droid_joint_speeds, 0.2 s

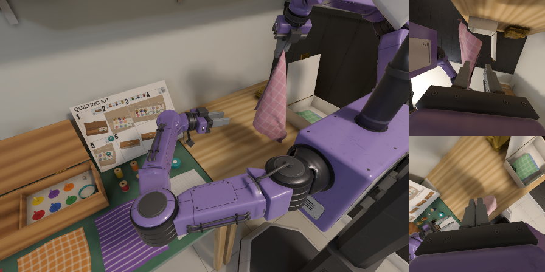R joints 148 21 82 94 -12 -129 -34, 402 -50 458, 37 -17 -92, -49 -87 -4, 6. L joints 83 78 92 112 6 -75 -67, 424 160 250, -13 -97 -21, 99 -13 0, 32. Torso joints 692. Base. Camera -65 541 717, 64 -38 -67, -53 -85 -2

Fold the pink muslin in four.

[-0.15, 0.15, 0.27, 0.29, -0.42, 0.09, -0.36, 0.95, 0.00, 0.00, 0.00, 0.00, 0.00, -0.01, 0.00, 0.66, 0.000, 0.000, 0.000, 0.00]
